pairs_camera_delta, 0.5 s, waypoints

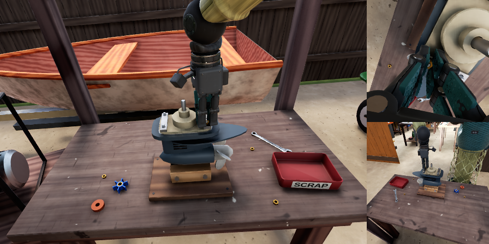R 60 -9 534, 8 82 57, -19 -54 82, 8. Base. Camera 553, -7 -82 -56

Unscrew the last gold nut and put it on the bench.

position x=+1 y=+0 z=+0 rotation rx=-4.2 ry=-47.0 rz=-32.1 grip=-8 | base forward=+0 left=+0 turn_left=+0.0
